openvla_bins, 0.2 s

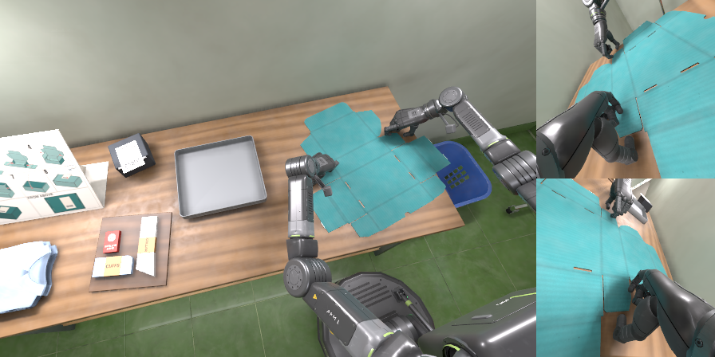R 497 -167 1074, -4 43 90, -100 -4 -3, 29, tips 16 16 107, 16 77 107, 6 44 75, -9 40 66, -21 39 60. L 201 -6 1004, 8 40 91, -78 60 -19, 29, tips 16 -16 107, 16 -78 108, 6 -43 75, -10 -40 66, -21 -39 59. Base. Camera 910, -3 -43 -90

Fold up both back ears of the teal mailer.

128 129 129 128 128 128 76 128 128 128 128 128 128 128 128 128 128 128 128 128 128 128 128 129 131 128 128 128 78 128 128 128 128 128 128 128 128 128 128 128 128 128 128 128 128 128 128
